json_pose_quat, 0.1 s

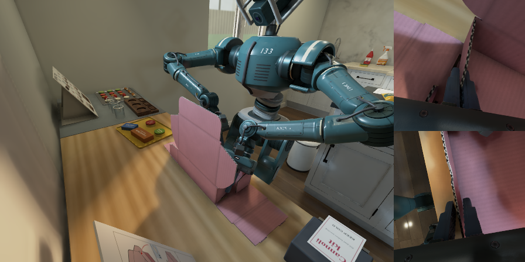R 349 87 51, 2 44 -90, 100 -1 1, 13. L 449 236 24, 58 16 -80, 25 -97 0, 2. Base. Camera 780 526 481, -51 -71 -49, -82 57 1
{"right": {"position": [0.349, 0.087, 0.051], "rotation": [0.152, -0.692, -0.686, -0.165], "gripper": 0.013}, "left": {"position": [0.449, 0.236, 0.024], "rotation": [0.042, -0.941, -0.121, -0.314], "gripper": 0.002}, "base": [0.000, 0.000, 0.000]}

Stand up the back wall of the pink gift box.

{"right": {"position": [0.351, 0.087, 0.050], "rotation": [0.152, -0.691, -0.687, -0.165], "gripper": 0.014}, "left": {"position": [0.451, 0.240, 0.010], "rotation": [0.041, -0.938, -0.126, -0.321], "gripper": 0.000}}
